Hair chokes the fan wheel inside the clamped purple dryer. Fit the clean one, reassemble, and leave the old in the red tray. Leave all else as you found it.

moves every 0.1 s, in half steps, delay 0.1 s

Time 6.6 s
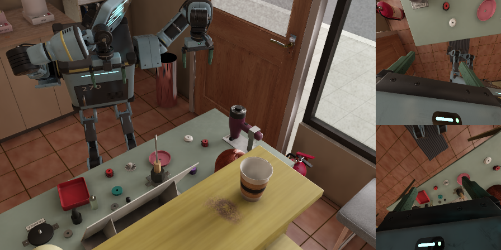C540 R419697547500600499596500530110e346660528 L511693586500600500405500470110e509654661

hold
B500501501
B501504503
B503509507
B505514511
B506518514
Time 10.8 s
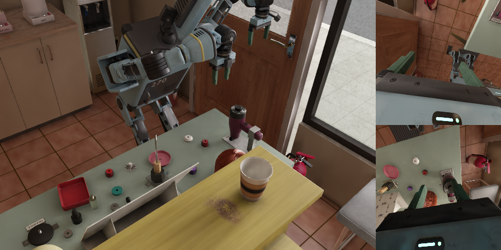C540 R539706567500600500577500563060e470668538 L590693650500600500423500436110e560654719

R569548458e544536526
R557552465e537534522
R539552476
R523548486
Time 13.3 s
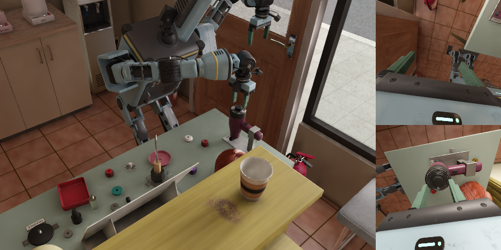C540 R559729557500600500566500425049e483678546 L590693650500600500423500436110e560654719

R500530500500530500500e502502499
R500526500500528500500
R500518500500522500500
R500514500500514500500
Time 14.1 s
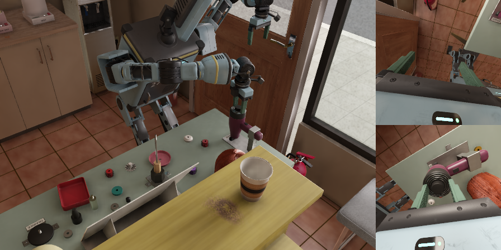C540 R559735557501600500544500410049e483680545 L590693650500600500423500436110e560654719

R498496501499510502460
R498494501502508501460
R498494499500504500469
R499494498500502500500
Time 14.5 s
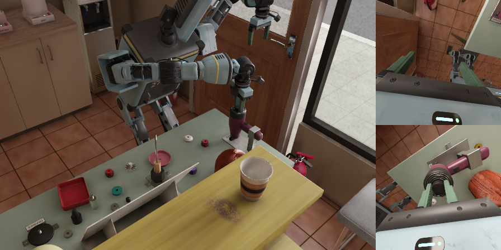C540 R559735557500600500540500408028e483680545 L590693650500600500423500436110e560655719

R501494498500496500500
R501494498500472500500
R499492498500440500500
R499492498501412498500e500506494
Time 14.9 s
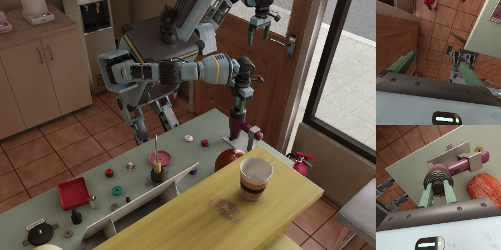C540 R559735557500600500552500415026e483680545 L590693650500600500423500436110e560654719

R499492498501394498500e499502496
R499492498500386500500
R501492498500386500500
R501492498501388498500
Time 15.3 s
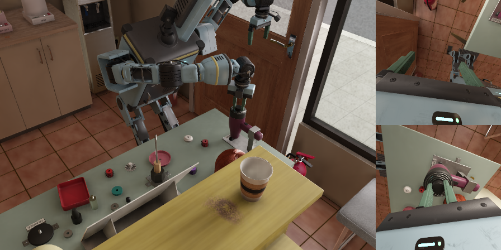C540 R559735558500600500597500475026e483682544 L590693650500600500423500436110e560654719

R501492496501388498500e499502498
R501492496501386498500
R501492496501386498500
R503492497501386498500
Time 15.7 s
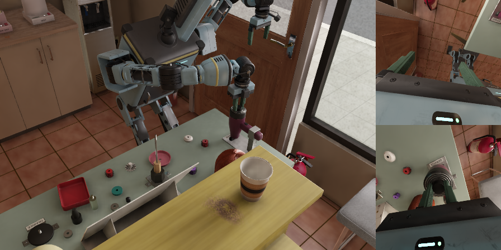C540 R558735557500600500583500555026e483684543 L590693650500600500423500436110e560654719

R503490497501388498500e500502500
R503490497501388498500
R502490499501386498500
R502490499503386497500e499500498
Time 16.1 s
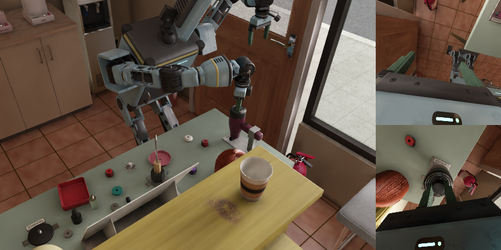C540 R558735557499600499515501599026e484686543 L590693650500600500423500436110e560654719

R504490499503388497500
R504490499502388499500
R504490501502386499500
R504490501504386499500e498504499
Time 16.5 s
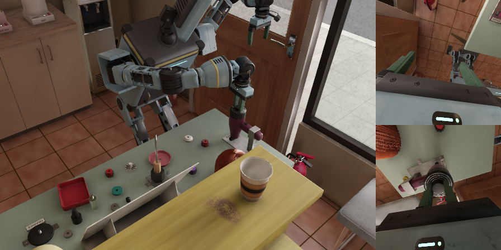C540 R558735557500600499437501578026e484688542 L590693650500600500423500436110e560654719

R502490501504386499500e500498500
R501490502504386499500e502502501
R501488502502386501500e503500505
R501488502502388501500e503502505
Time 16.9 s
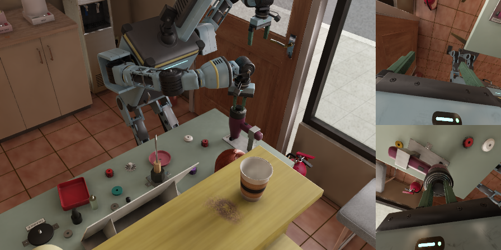C540 R559734557500600500400500505026e484689542 L590693650500600500423500436110e560654719

R501488502502388501500e501502504
R499488502501388498500e504498501
R499488502501388498500e500500500
R499488502501388498500e500500500
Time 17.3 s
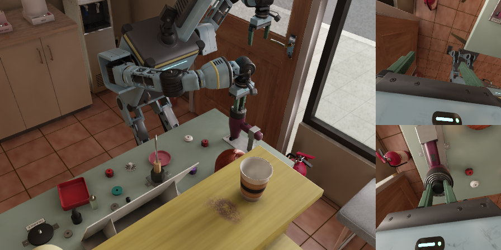C540 R559734557500600500429500430026e484690542 L590693650500600500423500436110e560654719

R498488501502390499500e500498500
R498488501502402499500e500496500
R498486501502422499500
R498488501502456501500
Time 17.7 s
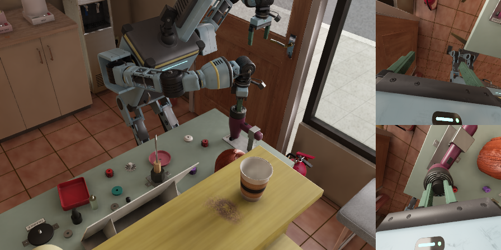C540 R559734557500600500497500400026e484691542 L590693650500600500423500436110e560654719

hold
hold
hold
R498488499501500498515
hold
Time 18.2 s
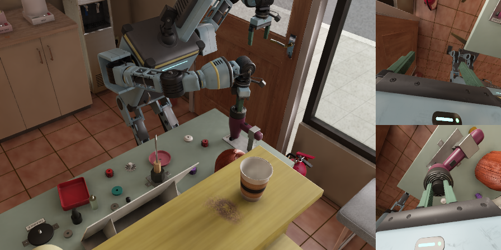C540 R559734557500600500509500400026e485692542 L590693650500600500423500436110e560655719

hold
R499504502501500502500
R500504500501516502500
R500504500499546502500
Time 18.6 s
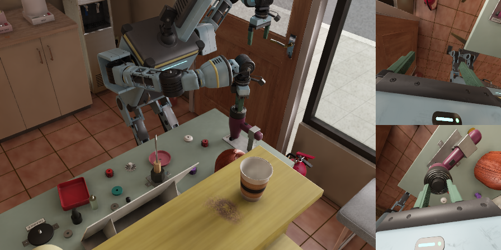C540 R559732557501600500509500400041e484691542 L590693650500600500423500436110e560655719

R498502499500574500500
R499502502500596500500e498492499
R500500500500608500500
R500500500499612502500
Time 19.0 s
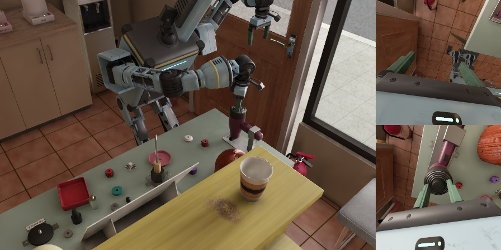C540 R559733557500600500460500408041e484690542 L590693650500600500423500436110e560654719

R500502500499612502500
R500502500499612502500e499494502
R500500500500612500500
R500500500498612499500
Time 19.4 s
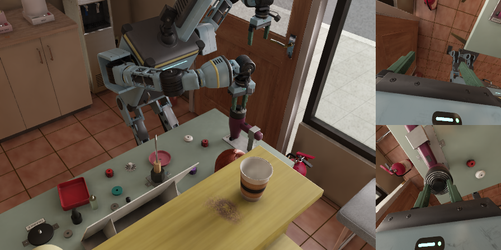C540 R559733557500600500405500468041e484690542 L590693650500600500423500436110e560654719

R500500500498612501500e499490504
R500500500499612502500
R500498500500612500500
R500500500500612500500
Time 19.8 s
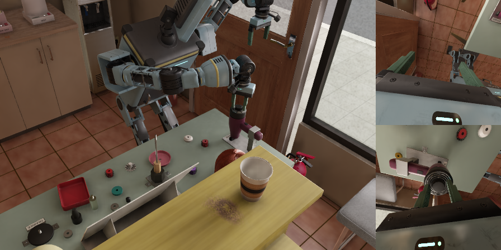C540 R559733557500600500413500549041e484688542 L590693650500600500423500436110e560655719

R501502498500612500500e498494499
R500502500500612500500
R500500500500612500500e498486501
R500502500500612500500
